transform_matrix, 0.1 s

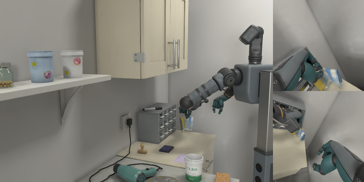R 380 26 173, -3 17 -98, 99 17 0, 20, tips 15 23 124, 15 71 126, 6 43 75, -10 40 66, -21 39 60. L 497 214 133, 44 -10 -89, -89 -20 -41, 1, tips 14 -28 124, 18 -43 123, 6 -45 63, -10 -42 56, -22 -42 51. Camera -1285 1165 621, 94 -30 -15, -31 -95 -1
right matrix: -0.166 0.986 -0.030 0.380 0.970 0.169 0.174 0.026 0.176 -0.001 -0.984 0.173; gripper: 0.020; thumb: 0.015 0.023 0.124; index: 0.015 0.071 0.126; middle: 0.006 0.043 0.075; ring: -0.010 0.040 0.066; little: -0.021 0.039 0.060
left matrix: 0.142 -0.888 0.438 0.497 -0.974 -0.203 -0.096 0.214 0.174 -0.413 -0.894 0.133; gripper: 0.001; thumb: 0.014 -0.028 0.124; index: 0.018 -0.043 0.123; middle: 0.006 -0.045 0.063; ring: -0.010 -0.042 0.056; little: -0.022 -0.042 0.051

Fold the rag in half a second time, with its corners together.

right matrix: -0.166 0.986 -0.030 0.380 0.970 0.169 0.174 0.026 0.176 0.000 -0.984 0.173; index: 0.015 0.071 0.125; middle: 0.006 0.044 0.075; little: -0.021 0.039 0.059
left matrix: 0.142 -0.888 0.438 0.497 -0.974 -0.203 -0.096 0.214 0.174 -0.414 -0.894 0.133; gripper: 0.000; thumb: 0.016 -0.036 0.122; index: 0.019 -0.038 0.121; little: -0.021 -0.041 0.051
